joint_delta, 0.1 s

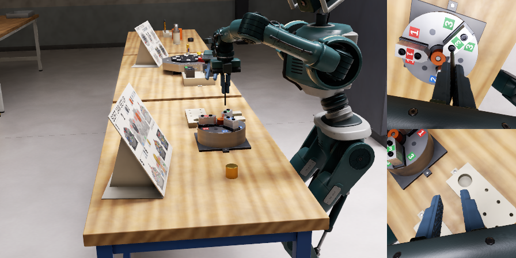R joints 103 91 -101 119 -66 60 -37, 402 -302 199, 31 55 -77, 86 -50 -1, 26. L joints 115 5 -105 96 114 -76 -2, 378 -54 201, 0 0 -100, -100 -6 0, 6. Torso joints 372. Base. Camera 671 1836 692, -8 -94 -32, -100 9 -2

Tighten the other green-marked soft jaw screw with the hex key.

L533493467505537534774494 B500500500
